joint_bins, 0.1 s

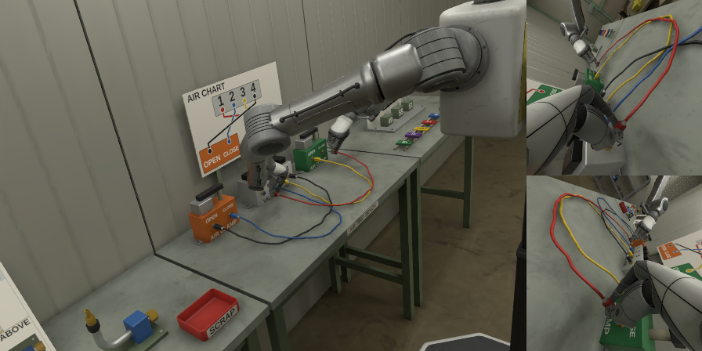R joints 51 50 -81 46 -27 47 45, 730 -337 67, 41 5 -91, -2 100 4, 2, tips 16 37 134, 17 61 135, 7 49 68, -11 47 60. L joints 66 38 -103 65 -17 15 60, 724 85 67, 42 -3 -91, -1 100 -4, 1, tips 17 -39 134, 18 -64 135, 7 -49 68, -11 -46 60. Torso joints 888. Base. Camera -227 1085 720, 65 -65 -39, -75 -64 -16

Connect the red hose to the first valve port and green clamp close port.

129 124 127 120 129 131 126 0 128 128 128 128 128 128 128 128 128 128 128 128 127 126 130 121 126 132 129 0 128 128 128 128 128 128 128 128 128 128 128 128 128 128 128 128
